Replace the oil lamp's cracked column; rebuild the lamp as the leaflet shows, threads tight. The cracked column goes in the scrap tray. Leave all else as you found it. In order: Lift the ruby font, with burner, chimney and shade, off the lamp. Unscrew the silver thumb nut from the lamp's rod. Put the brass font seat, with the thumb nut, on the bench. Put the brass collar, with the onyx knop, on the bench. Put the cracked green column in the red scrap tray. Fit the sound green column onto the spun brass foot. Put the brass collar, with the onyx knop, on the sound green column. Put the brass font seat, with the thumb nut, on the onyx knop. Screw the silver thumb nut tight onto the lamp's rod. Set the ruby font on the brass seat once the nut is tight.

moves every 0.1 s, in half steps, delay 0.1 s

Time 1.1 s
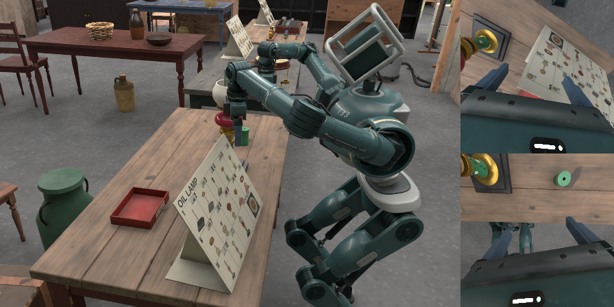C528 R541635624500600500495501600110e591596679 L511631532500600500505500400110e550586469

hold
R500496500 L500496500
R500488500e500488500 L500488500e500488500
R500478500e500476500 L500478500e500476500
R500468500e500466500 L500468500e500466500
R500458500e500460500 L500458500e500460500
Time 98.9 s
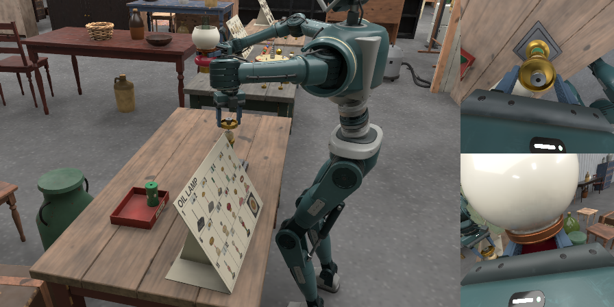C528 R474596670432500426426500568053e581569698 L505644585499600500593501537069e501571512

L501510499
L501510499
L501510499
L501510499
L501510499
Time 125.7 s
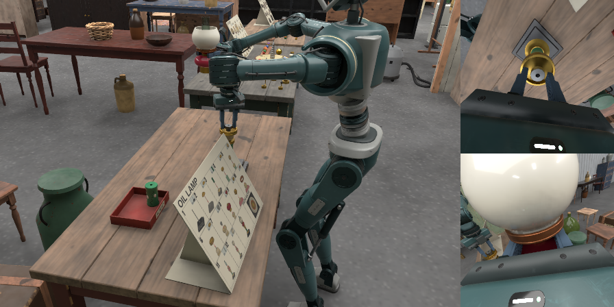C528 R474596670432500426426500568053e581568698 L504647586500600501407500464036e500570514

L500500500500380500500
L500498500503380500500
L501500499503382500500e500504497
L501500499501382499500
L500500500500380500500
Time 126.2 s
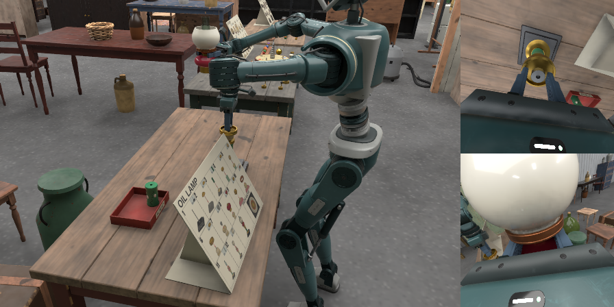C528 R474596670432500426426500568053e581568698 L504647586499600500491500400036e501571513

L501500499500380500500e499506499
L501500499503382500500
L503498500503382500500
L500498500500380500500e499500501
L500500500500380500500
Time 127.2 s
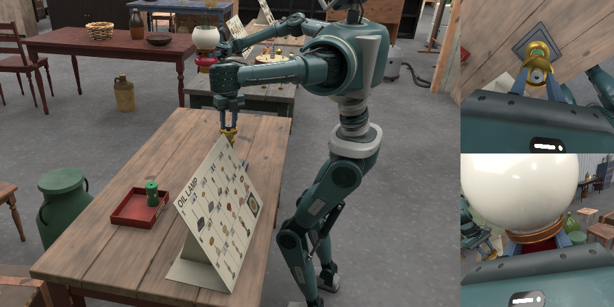C528 R474596670432500426426500568053e581568698 L504647586500600500584500555036e501575513

L501502499501380501500e500502497
L503500500503382500500
L501498501501382499500
L500498500501380499500
L500500500500380500500
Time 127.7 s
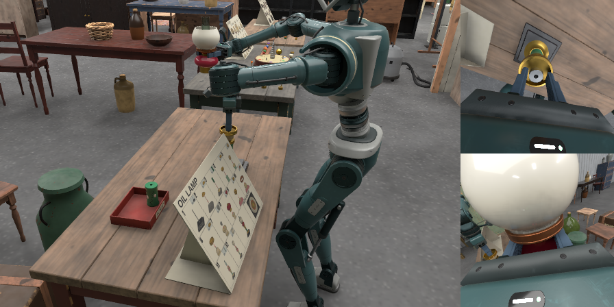C528 R474596670432500426426500568053e581568698 L504647586500600500488499599036e501576512

L501500499500380500500e500504500
L501498499503382500500
L501500499503390500500
L501500499500430500500
L500500500500474500500
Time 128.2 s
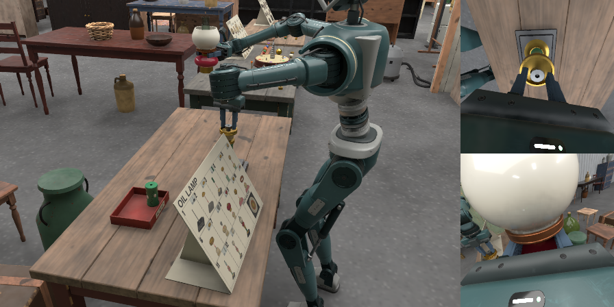C528 R474596670432500426426500568053e581568698 L504647586499600501408499539036e501578512

L500500500500496500500
hold
L501498499500508500481
L500498500500544500500
L499500499499584501500e499488501
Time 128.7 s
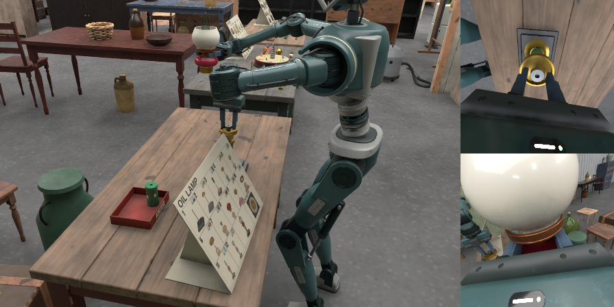C528 R474596670432500426426500568053e581568698 L504647586500600501408499540031e501579512

L499500499499600501500
L497500500499604501500
L497500500499606501500
L497500500499606501500
L496500501499606501500e499490501
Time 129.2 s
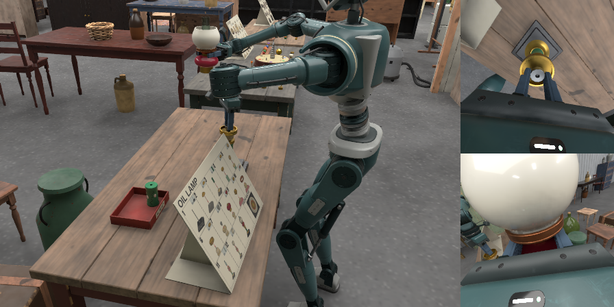C528 R474596670432500426426500568053e581568697 L505647586500600500488500599027e501577512

L496500501499604501500
L496500501499604501500
L496500504499606501500
L496500504499606501500e497492506
L496498504501606501500
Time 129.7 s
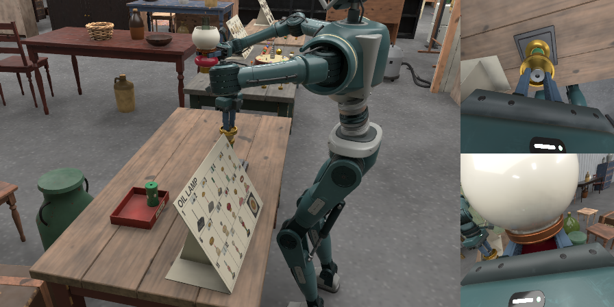C528 R474596669432500426426500568053e581568697 L505647585500600500569500572027e501576512

L497498506501606501500
L497498506501606501500e499490501
L499498507501606501500
L499498507501606501500
L500498506501606501500
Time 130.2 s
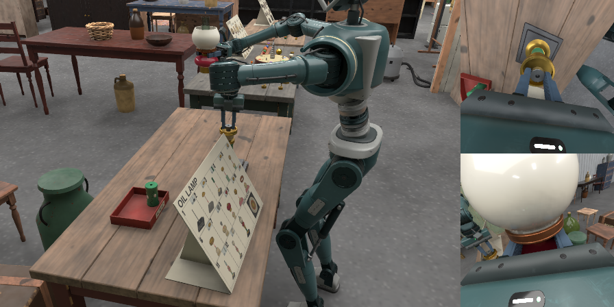C528 R474596670432500426426500568053e581568698 L504647585500600499599500483027e501574513

L500498506500606500500e497490506
L502498507500606500500
L503498506500602500500
L503498506500586500500
L503498506500568500500
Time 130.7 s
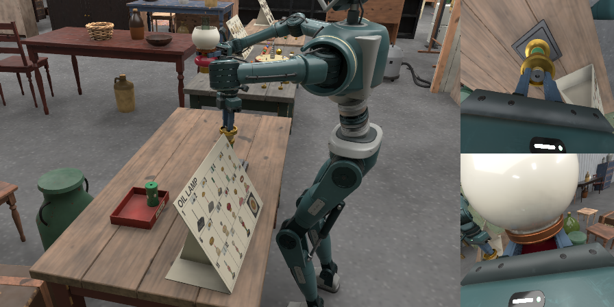C528 R474596670432500426426500568053e581568698 L504647585499600500543500410026e501572513

L504498504500560500500
L504498504500556500500
L503498503500542500500e500492503
L503498503500530500500
R503498500 L501500499500494500500
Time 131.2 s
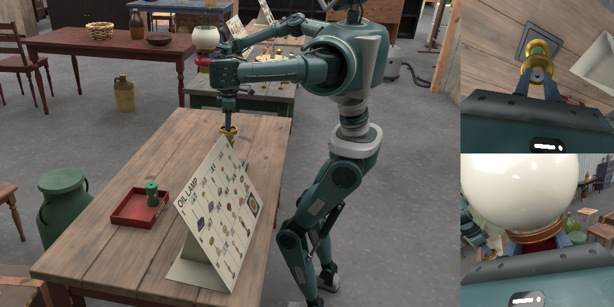C528 R474596670432500426426500568053e581568698 L504647585499600500499500400027e501572513

hold
R500498500
hold
hold
hold
R505498489 L500498500500498500524
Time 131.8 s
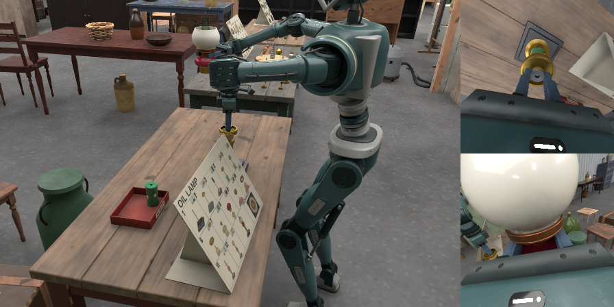C528 R474596670432500426426500568053e581569697 L504647585499600500503500400026e501572513

R510502476500498500500
R515504453500494500500
R519510435500492500500 L503496500
R526514416500490500500 L501482499
R531516408499490501500 L499468496
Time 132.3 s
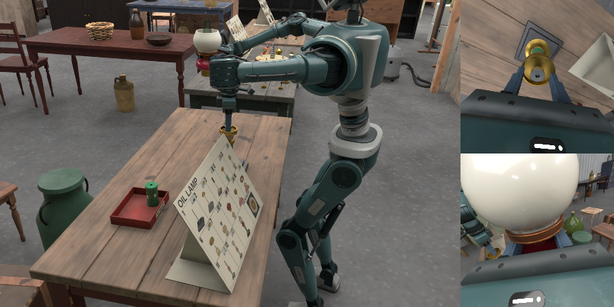C528 R477598660435500424424500565053e582568699 L504647586499600500504500400050e501571513

R532516403500488503500 L484458476
R531518402501488501500 L467456454
R531518402500488500500 L449472431
R531518402500488500500 L439488416
R531520402500490500500 L436498410
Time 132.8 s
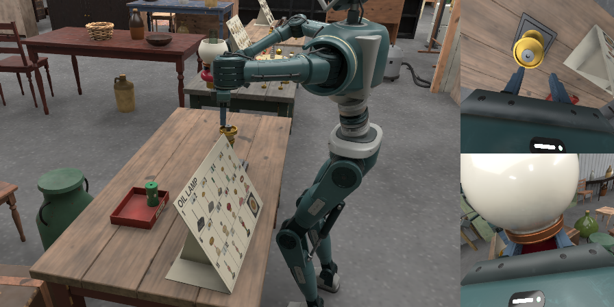C528 R485604635443500418418500557053e582570698 L497637577499600501504501400050e505568503

R531516402499490501500 L436498413
R531518405499488501500e477518481 L436498413
R531518405500488500500 L435498412
R532518403500488500500 L436498410
R532518403500490500500 L438498412
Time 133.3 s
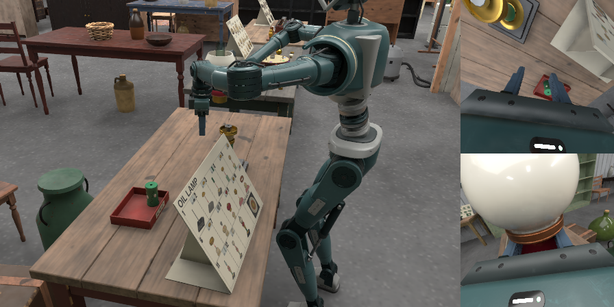C528 R493610608451500413413500549053e577576694 L479637553499600501504501400050e514570487

R531520405500490500500 L439496416
R531520408499490501500 L444496423
R526524425499490501500 L457498441
R520530445499492499500 L474500464
R511534472 L487498485
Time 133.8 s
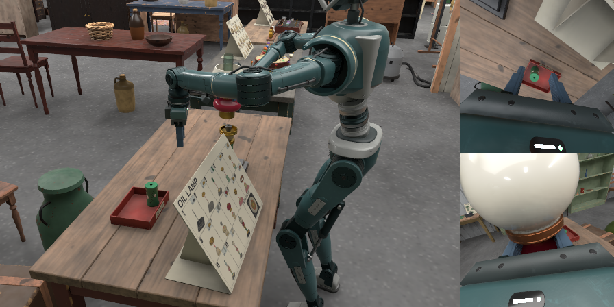C528 R501616584460500408408500540053e570586686 L464636532499600501504501400050e519571481

R505536489 L496498496
R503524497
R501512499
R500502500
hold
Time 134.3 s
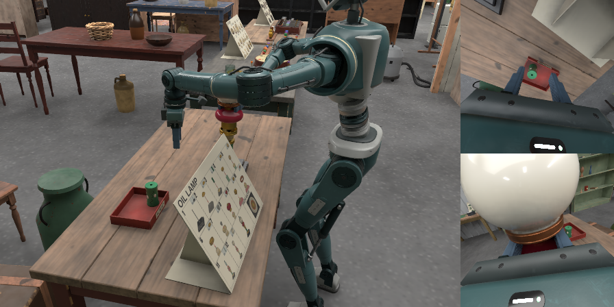C528 R503624579461500408408500539053e569592682 L462636530499600500504500400050e519571481

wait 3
R500498500
R500500500
R501504501
R501506501
R500508500
